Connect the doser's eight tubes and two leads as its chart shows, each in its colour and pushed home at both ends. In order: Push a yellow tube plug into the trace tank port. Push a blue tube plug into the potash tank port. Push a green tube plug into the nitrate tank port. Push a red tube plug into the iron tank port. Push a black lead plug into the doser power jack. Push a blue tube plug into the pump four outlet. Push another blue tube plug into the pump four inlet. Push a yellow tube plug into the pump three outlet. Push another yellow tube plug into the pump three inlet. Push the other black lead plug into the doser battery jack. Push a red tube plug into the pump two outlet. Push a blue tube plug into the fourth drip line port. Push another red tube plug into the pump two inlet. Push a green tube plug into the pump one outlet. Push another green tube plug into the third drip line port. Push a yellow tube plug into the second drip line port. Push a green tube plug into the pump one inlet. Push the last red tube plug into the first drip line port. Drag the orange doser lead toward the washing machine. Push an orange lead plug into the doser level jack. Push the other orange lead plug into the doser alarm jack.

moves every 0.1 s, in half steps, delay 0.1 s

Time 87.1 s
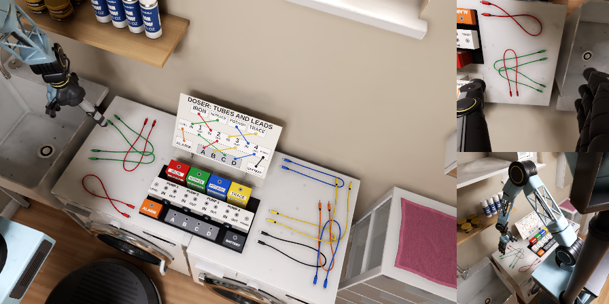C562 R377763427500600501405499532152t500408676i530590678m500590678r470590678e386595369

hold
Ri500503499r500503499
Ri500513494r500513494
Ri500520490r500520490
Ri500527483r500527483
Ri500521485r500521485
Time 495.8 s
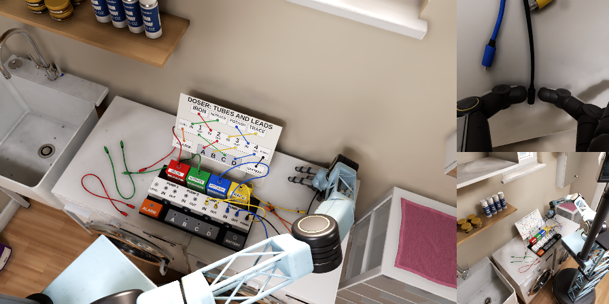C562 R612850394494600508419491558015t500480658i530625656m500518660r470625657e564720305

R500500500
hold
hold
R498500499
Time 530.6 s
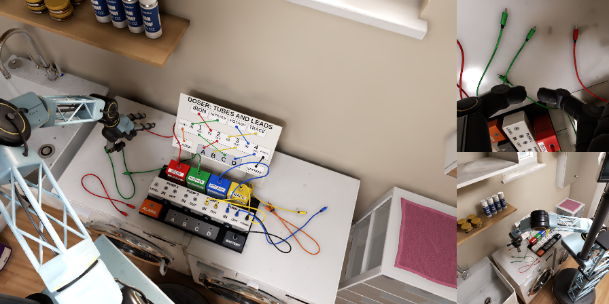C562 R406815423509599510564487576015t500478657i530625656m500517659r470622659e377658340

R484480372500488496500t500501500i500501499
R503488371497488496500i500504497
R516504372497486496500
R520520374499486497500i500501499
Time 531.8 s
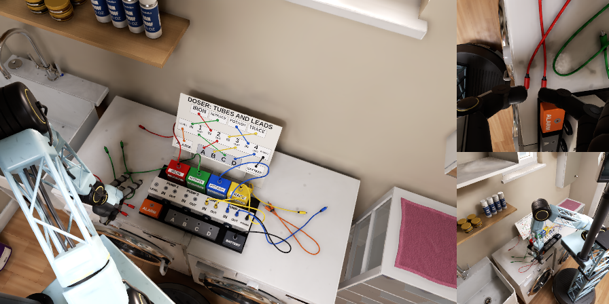C562 R404839366512598515542482589015t500479658i530624657m500518660r470623659e394655350

R502534501e515534527
Re511514513
R500500500500500500500
hold
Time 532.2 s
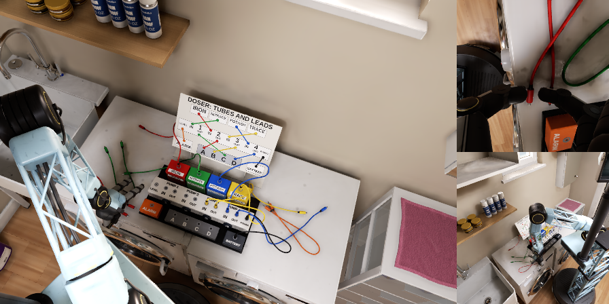C562 R404847366511598515542482589015t500479658i530624657m500518660r470623659e396664356

hold
R500500500
R501504498497504498500
R501508498490508497500
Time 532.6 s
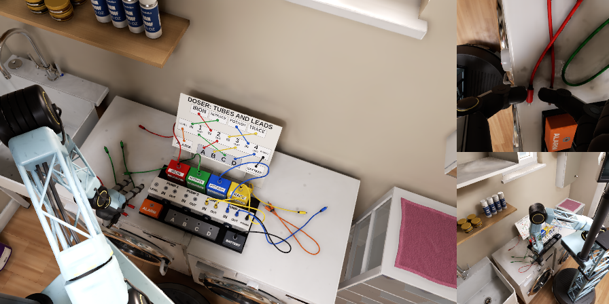C562 R404847366511598514542482589015t500479658i530624657m500518660r470623659e396664356

R498508499486510497500
R500508500
R504508497
R509508496
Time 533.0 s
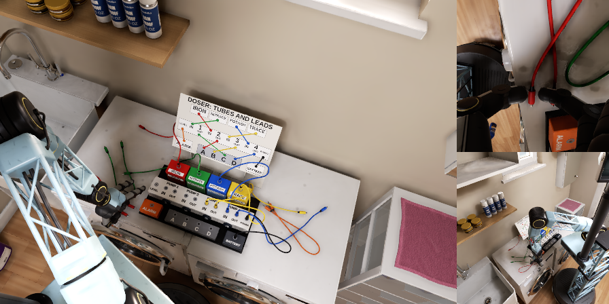C562 R404849365514599507547488588015t500479658i530624657m500518660r470623659e387666352

R508508498
R505506498
R505506498
R508508498
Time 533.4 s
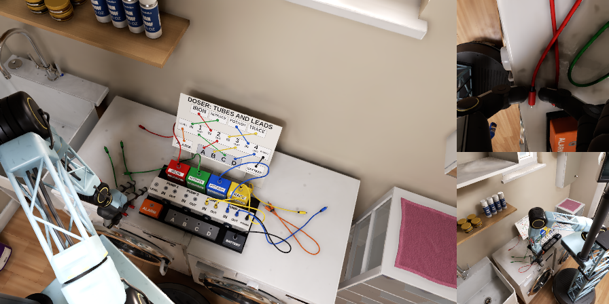C562 R405850365514599507547488588015t500480657i530624657m500518660r470623659e388667353

R500500500
Rt500499502
hold
hold
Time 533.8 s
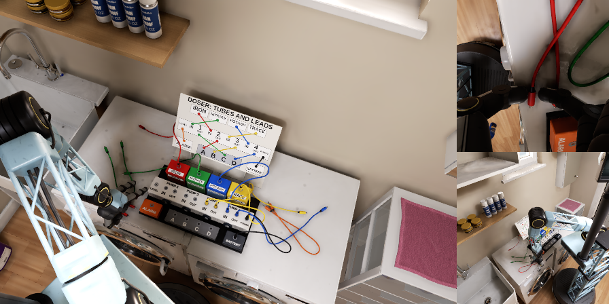C562 R405851365514599507547488588015t500480657i530624657m500518660r470623659e389667354

hold
hold
hold
R502498501t500501501m500498500r500502498
Rt500504501m500495500
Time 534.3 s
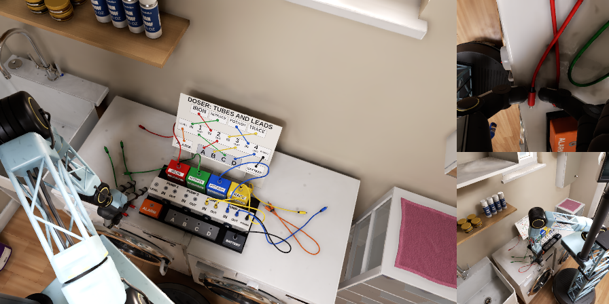C562 R405850365514599507547488588015t500480658i530624657m500518660r470623659e389667354

Rt500505500m500495500
Rt500505500m500495500
Rt500504500m500495500
Rt500499499m500499499
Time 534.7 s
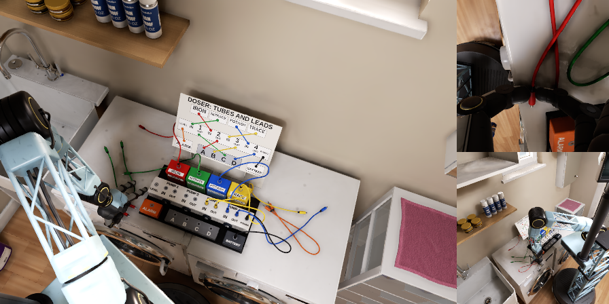C562 R406850365514599507547488588006t500484658i530624657m500513660r470622660e389667354

Rt500501498i500498502m500495497r500502498
Ri500497503r500500499
Rt500503499m500495498r500499500
R501496498t500504499i500497502m500495498
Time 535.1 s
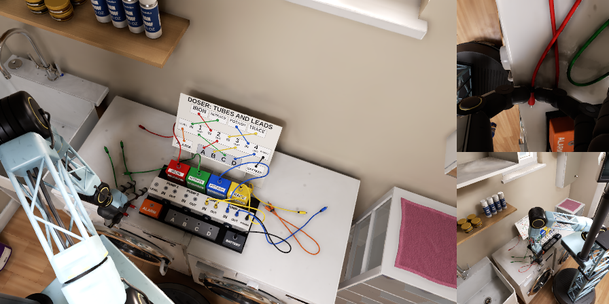C562 R406850365514599507547488588004t500484658i530622659m500512660r470618663e389667353

R501492498t500504498i500498502m500494497r500502498
R500486500t500504498i500498502m500493497r500503497
R500482500t500505497i500495504m500492496r500503497
R500480500i500498502m500491495r500503497
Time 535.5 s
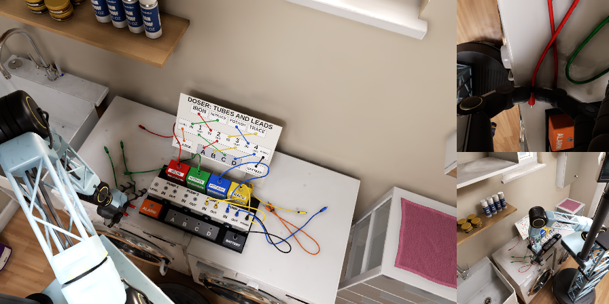C562 R406848365514599507547488588004t500485658i530620661m500512660r470614666e389665353

R500480500
R498486499t500506496i500502498m500490494r500504497
R499494497
Rt500507496i500500499m500488493r500504497
